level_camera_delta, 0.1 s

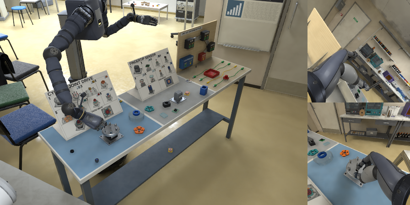R -283 867 1068, 31 81 49, 86 -2 -50, 1, tips 16 35 124, 16 59 125, 7 44 70, -10 41 62, -21 40 56. L -32 498 1868, 29 7 -96, -96 6 -28, 96, tips 15 12 123, 21 -106 124, 4 -106 125, -13 -107 122, -28 -104 102. Base. Camera 963, 1 56 83, 100 -1 0

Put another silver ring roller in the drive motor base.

R500505500500500500499t500504499i501498499m500500500r500500500l500500500 L500500500 B500500500
